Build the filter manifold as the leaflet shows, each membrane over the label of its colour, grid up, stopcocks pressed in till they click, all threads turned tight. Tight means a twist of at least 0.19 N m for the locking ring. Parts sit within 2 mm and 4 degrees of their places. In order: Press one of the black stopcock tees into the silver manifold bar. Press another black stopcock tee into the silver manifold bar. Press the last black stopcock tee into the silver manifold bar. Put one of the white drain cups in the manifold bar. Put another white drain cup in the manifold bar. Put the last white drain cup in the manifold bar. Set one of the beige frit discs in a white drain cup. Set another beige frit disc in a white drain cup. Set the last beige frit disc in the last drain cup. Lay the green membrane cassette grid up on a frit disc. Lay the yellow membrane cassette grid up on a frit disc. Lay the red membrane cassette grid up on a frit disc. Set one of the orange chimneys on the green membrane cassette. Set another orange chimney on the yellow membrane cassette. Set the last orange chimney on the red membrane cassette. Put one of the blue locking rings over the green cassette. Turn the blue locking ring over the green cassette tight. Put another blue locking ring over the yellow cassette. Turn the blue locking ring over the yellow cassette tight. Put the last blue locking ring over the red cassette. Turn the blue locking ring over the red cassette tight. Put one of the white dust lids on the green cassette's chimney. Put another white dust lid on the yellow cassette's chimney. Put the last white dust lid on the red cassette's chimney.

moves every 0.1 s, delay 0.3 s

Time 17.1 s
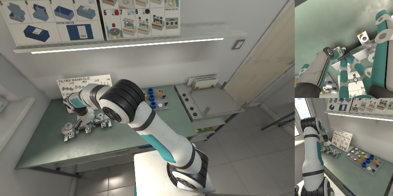C548 R409669340500600500458500591009t500488647i598468641m507510647r493510647l402468641e490556301

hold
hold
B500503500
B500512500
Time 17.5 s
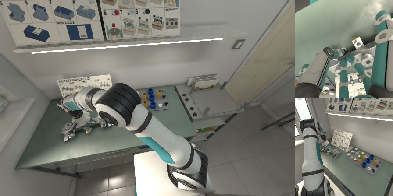C548 R405669337500600500457500590009t500488647i598468641m507510647r493510647l402468641e487558299

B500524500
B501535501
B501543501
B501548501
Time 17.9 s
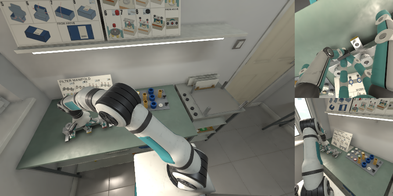C548 R404669337500600500457500590009t500488647i598468641m507510647r493510647l402468641e487558299

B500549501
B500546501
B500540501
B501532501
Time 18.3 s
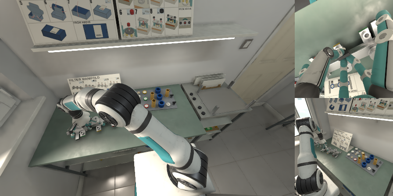C548 R405669337500600500457500590009t500488647i598468641m507510647r493510647l402468641e490558300

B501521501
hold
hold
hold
